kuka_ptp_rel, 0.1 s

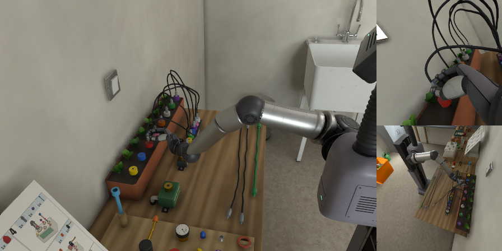R joints 112 -6 -7 75 40 55 69, 728 -223 151, 99 14 -6, 14 -99 7, 6, tips 13 30 104, 20 48 105, 5 50 105, -9 35 47. Torso joints 730. Base. Camera 325 628 808, 23 -80 -56, -97 -24 -5

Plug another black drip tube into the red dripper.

PTP_REL {A1 -0.35, A2 0.02, A3 0.02, A4 -0.22, A5 -0.02, A6 0.14, A7 0.04}
GRIP(0.0)
